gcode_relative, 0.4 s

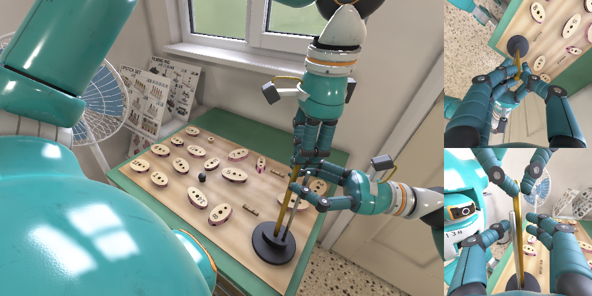R 410 -36 270, -47 88 0, 88 47 -1, 26, tips 0 -22 146, 12 21 147, -12 21 146. L 408 -28 332, 0 -1 -100, 73 68 0, 4, tips 0 13 146, 12 -8 147, -12 -8 147. Base. Camera 118 -119 564, 55 55 -63, 71 -71 -1

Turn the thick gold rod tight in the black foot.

T1 G91 G1 X0.0 Y0.0 Z0.0 A0.0 B0.0 C0.0 S26.1
T2 G91 G1 X-0.2 Y-0.1 Z-0.3 A0.0 B0.0 C11.7 S0.0
T2 M100 (thumb) 0.0 -10.7 -2.9
T2 M100 (index) 0.0 4.3 -2.4
T2 M100 (middle) 0.0 2.8 -2.4
